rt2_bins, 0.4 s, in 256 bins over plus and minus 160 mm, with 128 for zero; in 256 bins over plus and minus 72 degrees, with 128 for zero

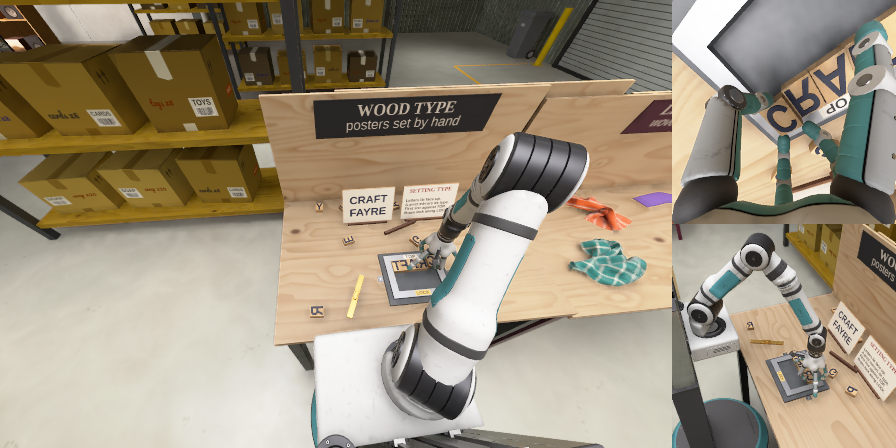R 446 -259 50, 0 0 -100, 100 -1 0, 51, tips 0 -34 147, 102 -33 138, 19 27 146, -20 27 147, -102 -33 138. Base. Camera 19 177 835, 64 -7 -77, -11 -99 0

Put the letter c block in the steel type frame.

0 128 128 120 128 128 128 196 128 128 128 128 128 128 128 128 128 128 128 128 128 128 128 128 128 128
